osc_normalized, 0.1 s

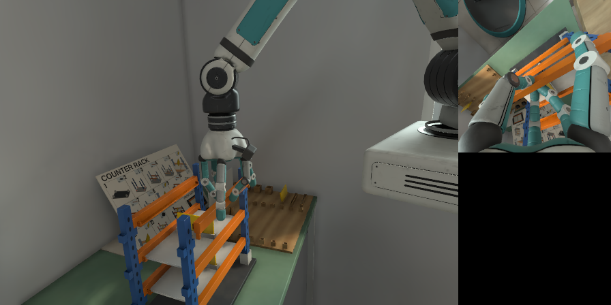R 421 292 1109, 0 0 -100, 93 36 0, 10, tips 0 -14 146, 90 -29 145, 7 10 146, -7 10 146, -89 -29 145. Base. Camera -13 699 1368, 69 -67 -26, -71 -71 -5

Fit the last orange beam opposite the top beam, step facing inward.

[0.021, 0.004, -0.007, 0.002, 0.013, 0.000, 1.00, 0.000, 0.000, 0.000, 0.000, 0.000, 0.000, 0.000, 0.000, 0.000, 0.000, 0.000, 0.000, 0.000, 0.000, 0.000, 0.000, 0.000, 0.000]
